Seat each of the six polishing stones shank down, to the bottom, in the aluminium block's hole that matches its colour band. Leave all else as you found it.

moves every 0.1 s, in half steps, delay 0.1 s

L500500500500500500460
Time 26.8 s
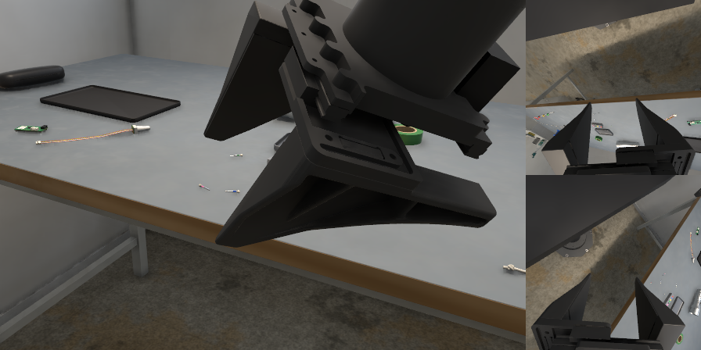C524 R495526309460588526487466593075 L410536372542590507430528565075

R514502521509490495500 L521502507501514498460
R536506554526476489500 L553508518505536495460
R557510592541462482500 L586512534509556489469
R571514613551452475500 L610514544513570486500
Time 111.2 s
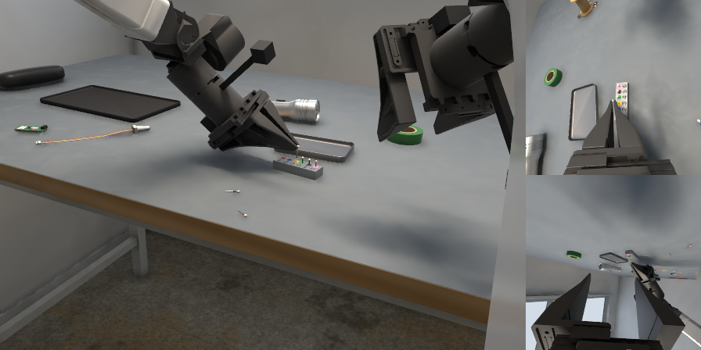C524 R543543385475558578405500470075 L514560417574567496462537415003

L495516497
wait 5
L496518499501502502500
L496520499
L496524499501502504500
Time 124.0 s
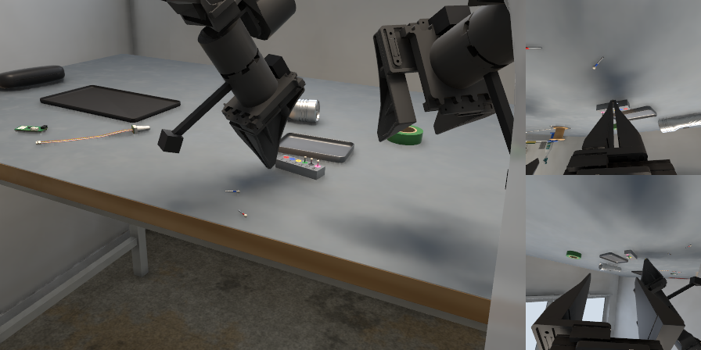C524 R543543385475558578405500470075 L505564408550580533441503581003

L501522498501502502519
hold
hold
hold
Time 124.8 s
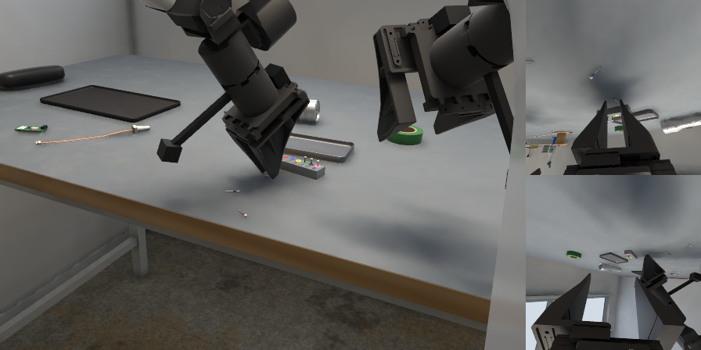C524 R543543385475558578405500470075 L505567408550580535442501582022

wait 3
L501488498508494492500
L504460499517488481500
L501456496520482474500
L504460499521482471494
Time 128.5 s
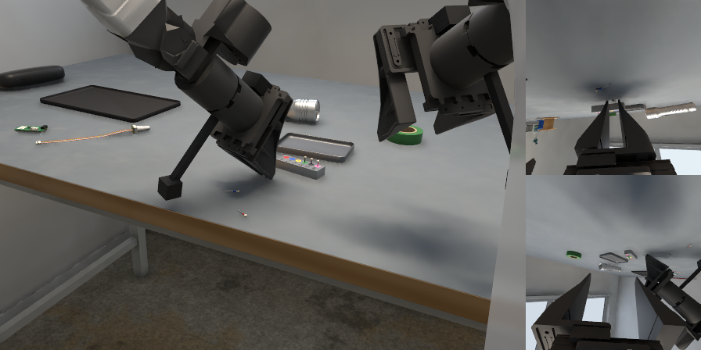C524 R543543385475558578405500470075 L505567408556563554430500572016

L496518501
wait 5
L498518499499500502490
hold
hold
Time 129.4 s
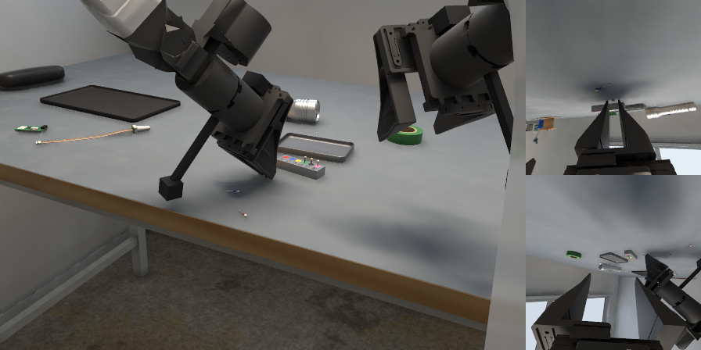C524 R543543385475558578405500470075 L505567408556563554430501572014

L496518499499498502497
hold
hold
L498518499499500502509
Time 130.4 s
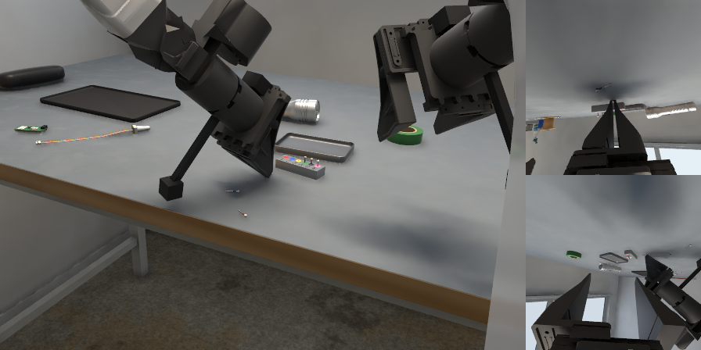C524 R543543385475558578405500470075 L505567408556563554430501572003

L510434514459478478500
L514454519444466472500
L519470522439460469500
L519482524438458472500
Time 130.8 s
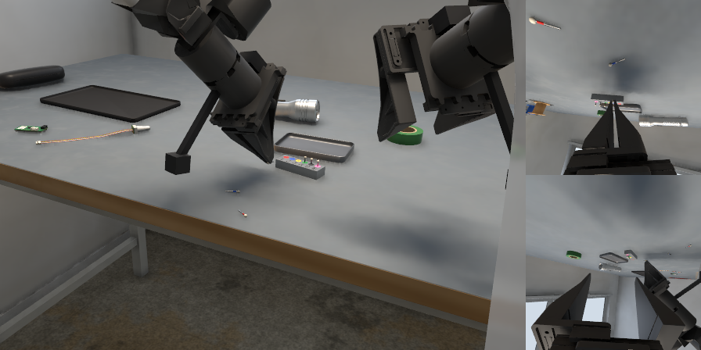C524 R543543385475558578405500470075 L505560409556570544422526557003

L513500517433458477500
L508514512431458482500
L505520511429456484500
L507514510430454486500
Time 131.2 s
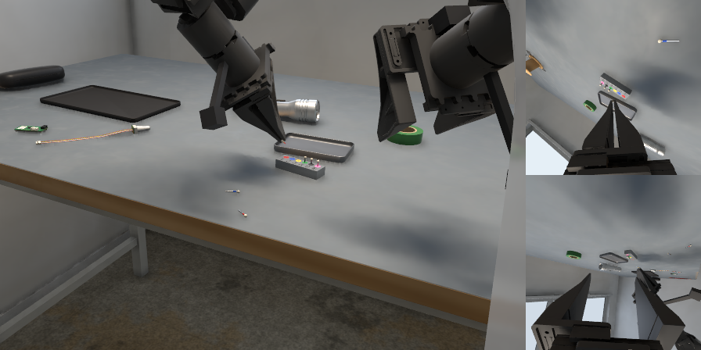C524 R543543385475558578405500470075 L509555413560574530420558516003

L510506512432454486500
L510502514432454488500
L510502512433454490500
L509504510433454492500
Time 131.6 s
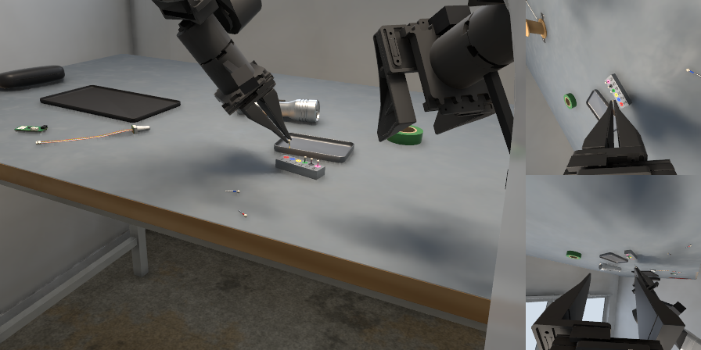C524 R543543385475558578405500470075 L511556415561578513430561464003

L506510507436456495500
L504514505441460498500
L504520505450466499500
L504522507460474499500
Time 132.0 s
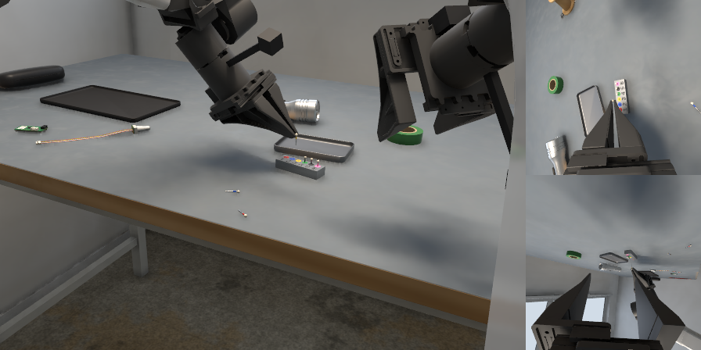C524 R543543385475558578405500470075 L513555417563577499449541424003

L504526507473482499500
L504528507485490498500
L502524506
hold
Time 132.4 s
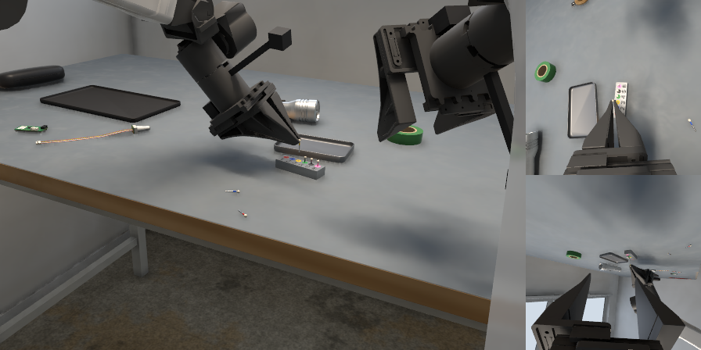C524 R543543385475558578405500470075 L514558417565576493461526412003

hold
hold
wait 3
L498518501499500502500
L496528499499502504500
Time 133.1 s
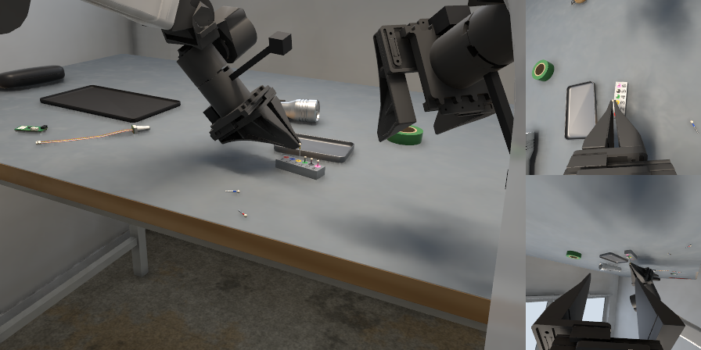C524 R543543385475558578405500470075 L515560417565576493461525412003

L494530500
L496526499499500502500
hold
L495524497
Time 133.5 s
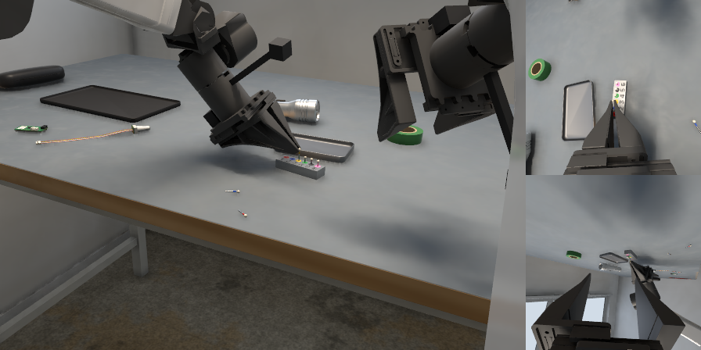C524 R543543385475558578405500470075 L515561417564576493460525412003

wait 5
L498502499499498502500
L499486502500498500500
L494504502497496503500
L494524493495498505500
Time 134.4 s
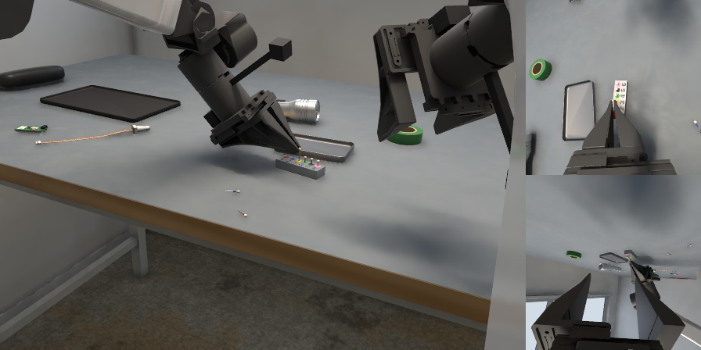C524 R543543385475558578405500470075 L515561418565576493460526412003

L491526498495498505500
hold
hold
L492526494
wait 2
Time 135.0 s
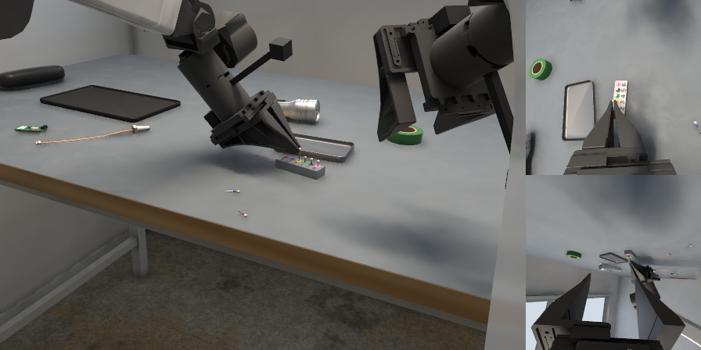C524 R543543385475558578405500470075 L515561417565576493461525412003

L495504497499500504500
L498488499501500502500
L494504500497498505500
L495524495495498505500
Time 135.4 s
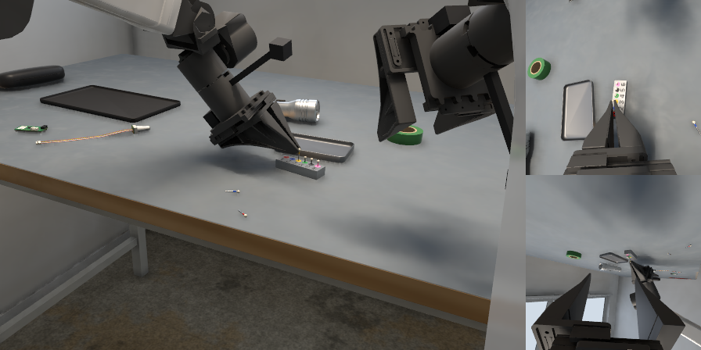C524 R543543385475558578405500470075 L515561417564576492460524411003

L493526498
hold
L496520495
L496520495497500505500
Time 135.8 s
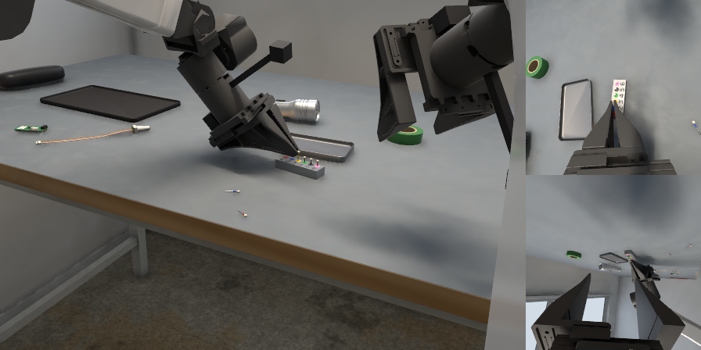C524 R543543385475558578405500470075 L514562417564577492461523411003

hold
hold
hold
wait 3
L498518501501502502500
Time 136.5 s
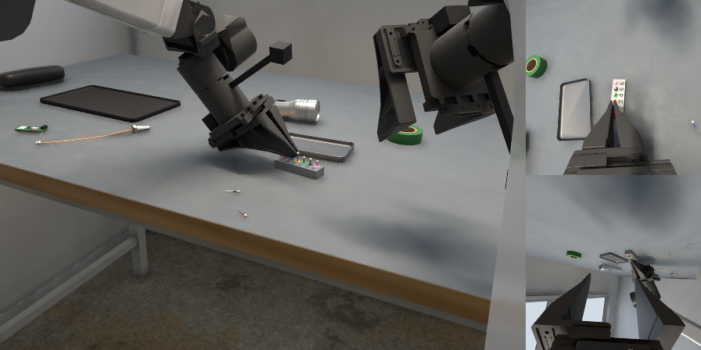C524 R543543385475558578405500470075 L514563417563577492460523411003

L500520500502504501500
L501520498504504501500
L498522501504504501500
L496526499505504503500
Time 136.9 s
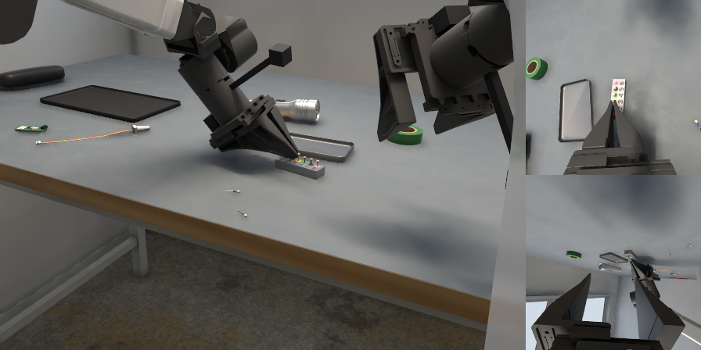C524 R543543385475558578405500470075 L515563417564576492459525412003

L495528497503504503500
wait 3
L495528497
hold
hold
L498514499501500502519
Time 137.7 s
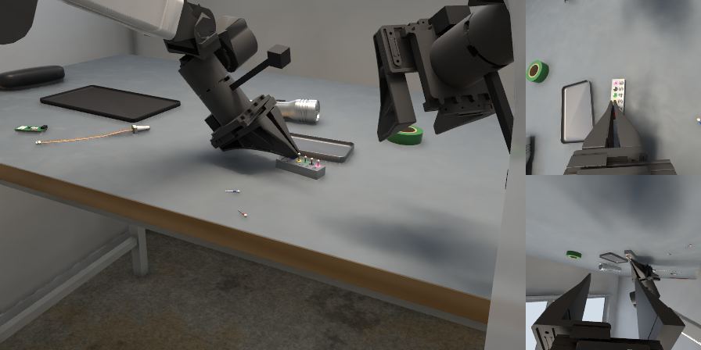C524 R543543385475558578405500470075 L515563417564576493457528414003

L502500501500500500500
L500500500500500500500
L498504499
hold
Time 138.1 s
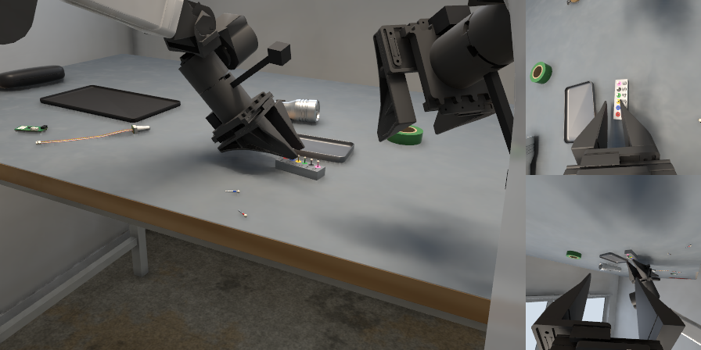C524 R543543385475558578405500470075 L515562418565576493458529414022

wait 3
L492474494512514497500
L483448490525528493500
L478444481541544491500
L476454480553554487500
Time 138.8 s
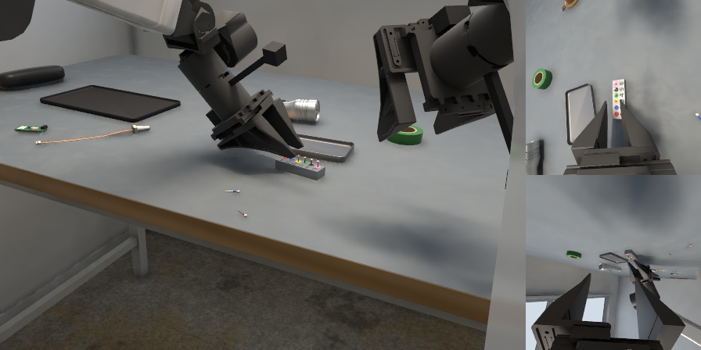C524 R543543385475558578405500470075 L514560416565575493451535421022

L480466481556560486500
L486474481558562486494
L489480484558562486500
L490484488558560486500
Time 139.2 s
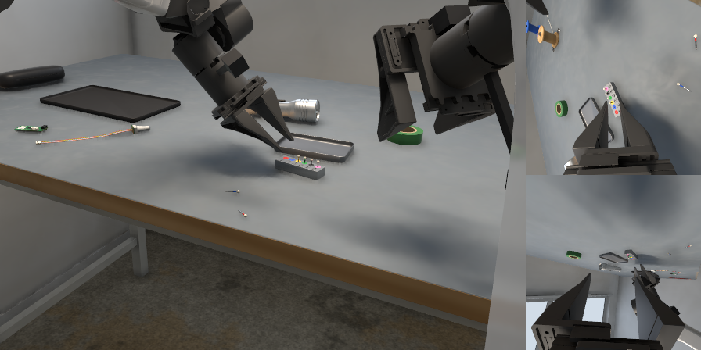C524 R543543385475558578405500470075 L510557411567574493430560462016

L489484482558560486500
L487486475561560487500
L486486471561562487500
L488486470561562487500
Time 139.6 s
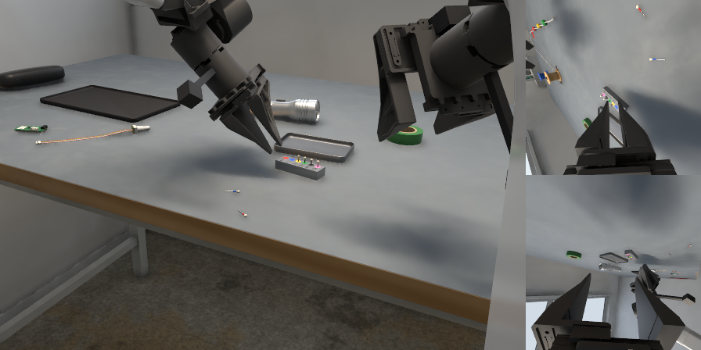C524 R543543385475558578405500470075 L507557408569572493430569517016

L487488475561560487500
L482490474563558487500
L481490476563558489500
L480492474563558489500
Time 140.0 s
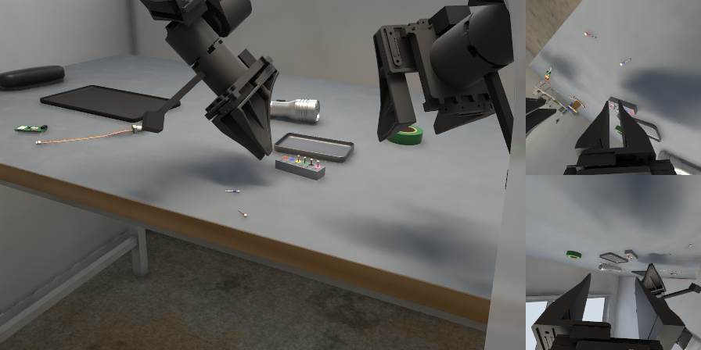C524 R543543385475558578405500470075 L503558403571570493452556568016

L482494474563558489500
L482498472561554489500
L483498476557550488500
L484502480547542491500
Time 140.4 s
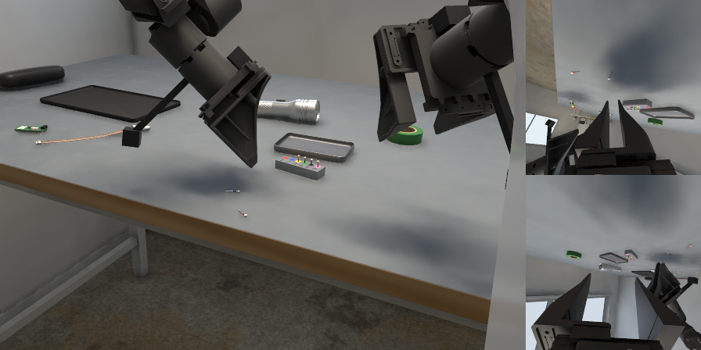C524 R543543385475558578405500470075 L499559398573568493488523596016

L487514485534530495500
L492526488520518497500
L496518493
L501502498506504498500
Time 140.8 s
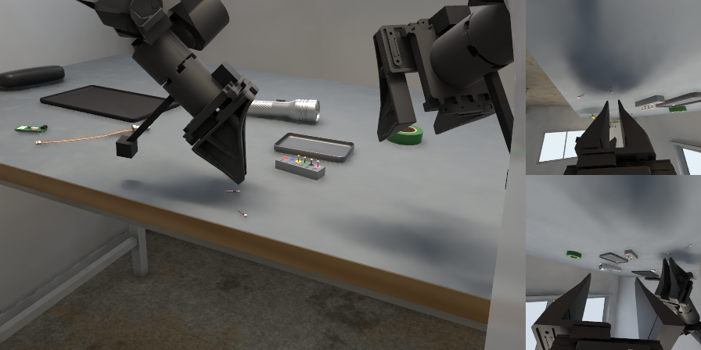C524 R543543385475558578405500470075 L496564395574567492510501600016

hold
L501498498
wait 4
L501510496498502501500
L499520496496502501500
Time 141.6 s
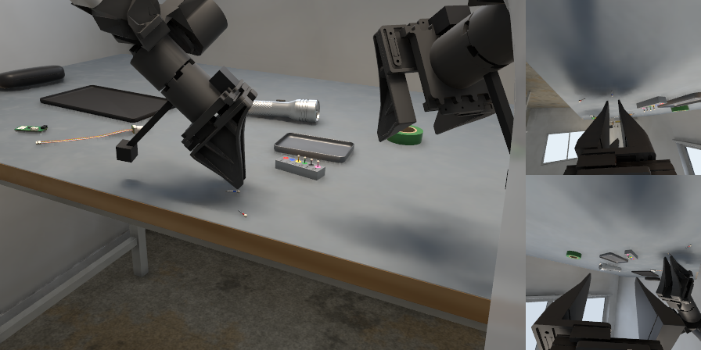C524 R543543385475558578405500470075 L496565395574567492511499599016

L500526494
L503526495
hold
hold
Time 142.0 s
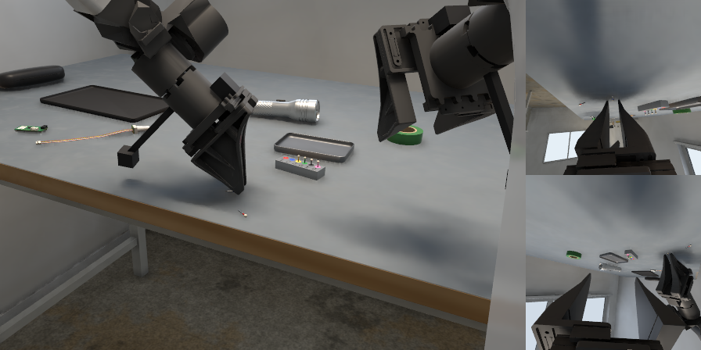C524 R543543385475558578405500470075 L496567394574567491512500599016

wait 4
L499514496497500503490
hold
L497514497
L497514497499502502497
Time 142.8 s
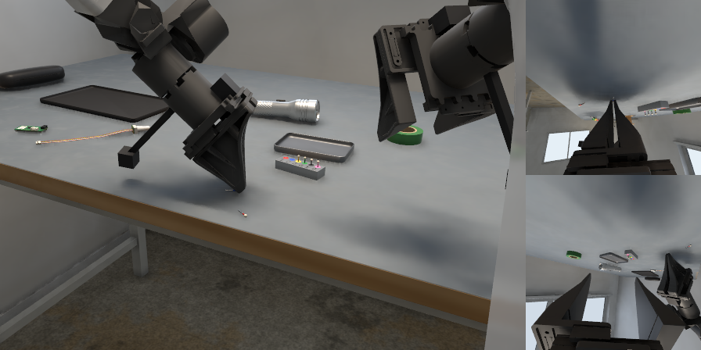C524 R543543385475558578405500470075 L496567394574567491511500599003

hold
hold
L496514495497500503509
hold
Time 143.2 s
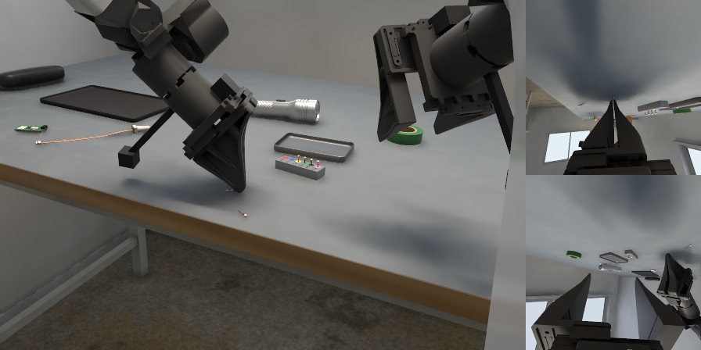C524 R543543385475558578405500470075 L496567394574567491512500599002

hold
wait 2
L488480503501510504500
L474454511505522505500
L454464513504536507500
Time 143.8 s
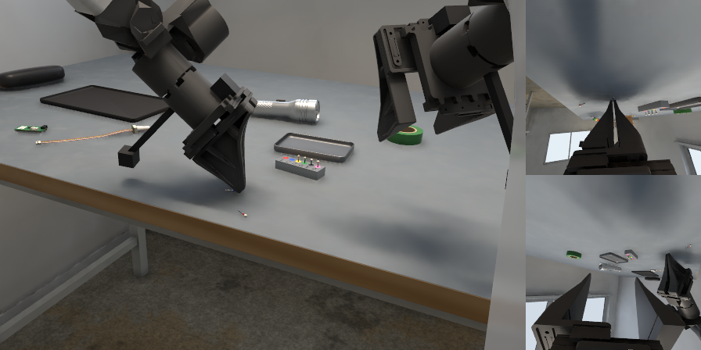C524 R543543385475558578405500470075 L495566395573568490514500599003

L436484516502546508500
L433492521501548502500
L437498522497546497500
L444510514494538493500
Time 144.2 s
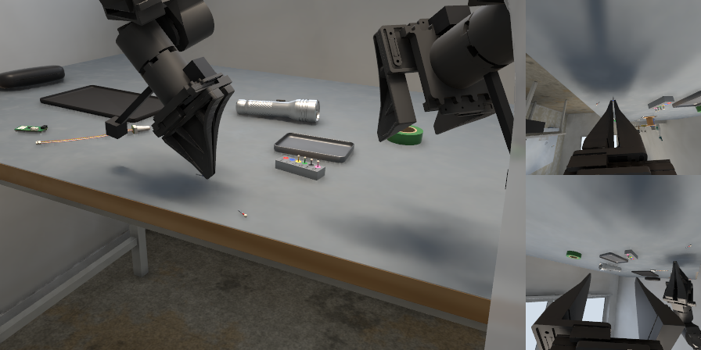C524 R543543385475558578405500470075 L483563397563572472541499591003

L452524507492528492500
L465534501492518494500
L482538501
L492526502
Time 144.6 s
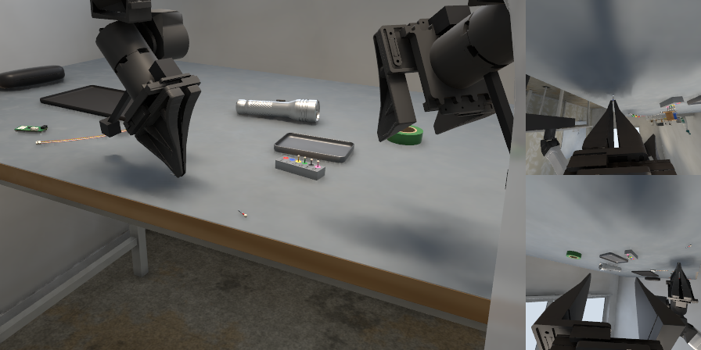C524 R543543385475558578405500470075 L474566399559568457559500581003

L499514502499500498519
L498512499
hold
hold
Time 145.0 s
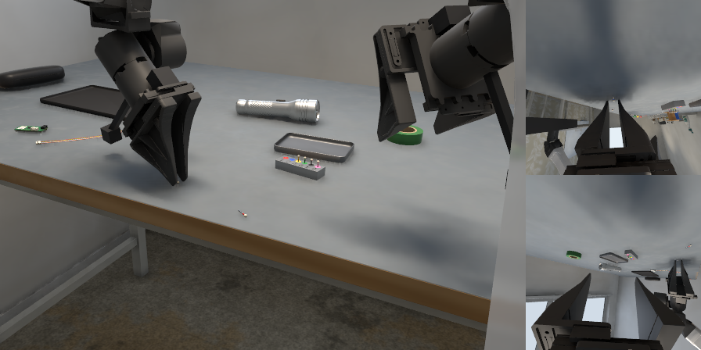C524 R543543385475558578405500470075 L474568400559568457560498580022

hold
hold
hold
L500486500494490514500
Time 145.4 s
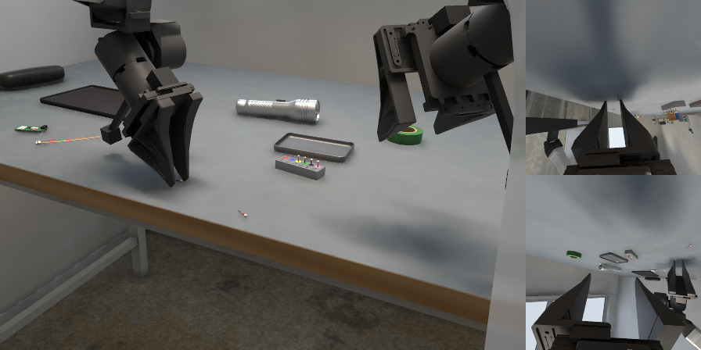C524 R543543385475558578405500470075 L473568399559568457560499580022

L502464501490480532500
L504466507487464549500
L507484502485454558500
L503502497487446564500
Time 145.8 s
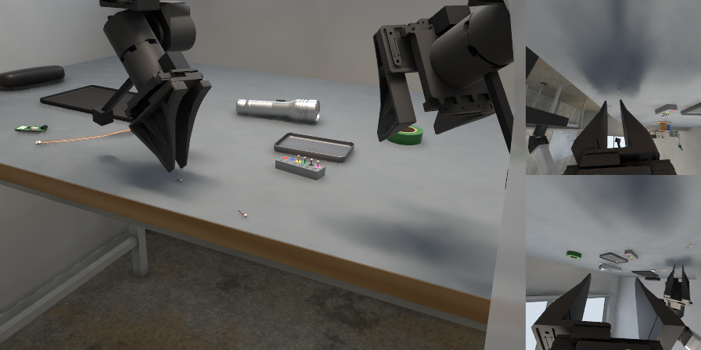C524 R543543385475558578405500470075 L474562400552576460548513587022

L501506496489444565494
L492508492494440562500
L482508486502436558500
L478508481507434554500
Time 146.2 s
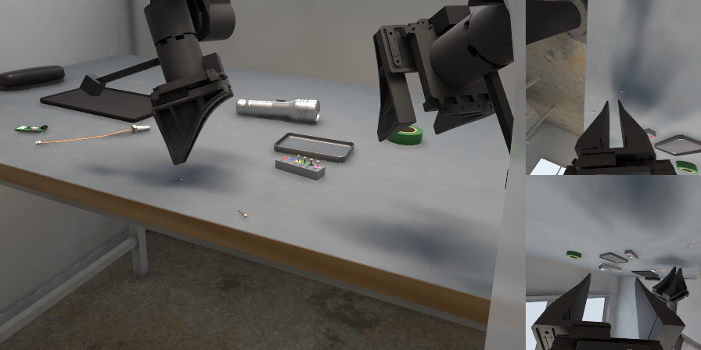C524 R543543385475558578405500470075 L474562400530591471502530595016

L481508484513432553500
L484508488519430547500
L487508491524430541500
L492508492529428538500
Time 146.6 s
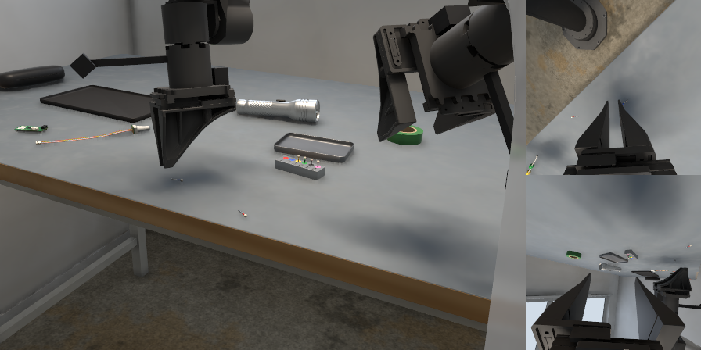C524 R543543385475558578405500470075 L470562397507599487450515585016

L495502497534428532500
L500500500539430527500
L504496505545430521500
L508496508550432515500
